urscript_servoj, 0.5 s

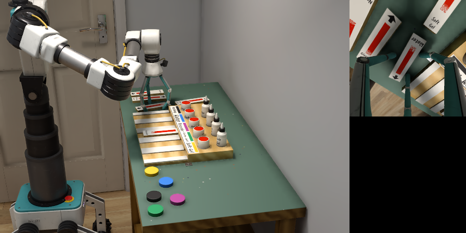R joints 69 32 -78 120 71 -99 158, 484 -42 12, 0 0 -100, 28 -96 0, 74, tips 0 -44 200, 37 22 199, -38 22 199. Torso joints 327. Base. Camera 410 -1889 842, 8 90 -43, 100 -9 -1
servoj([1.2052, 0.5610, -1.3673, 2.0988, 1.2472, -1.7284, 2.7649])
rq_move(147)
set_thumb([0.000, -0.044, 0.200])
set_index([0.037, 0.022, 0.199])
set_middle([-0.038, 0.022, 0.199])
set_torso([0.327])
set_base([0.000, 0.000, 0.0000])

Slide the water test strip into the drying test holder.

servoj([1.2055, 0.5601, -1.3673, 2.0975, 1.2483, -1.7290, 2.7643])
rq_move(201)
set_thumb([0.000, -0.030, 0.199])
set_index([0.026, 0.015, 0.199])
set_middle([-0.027, 0.015, 0.198])
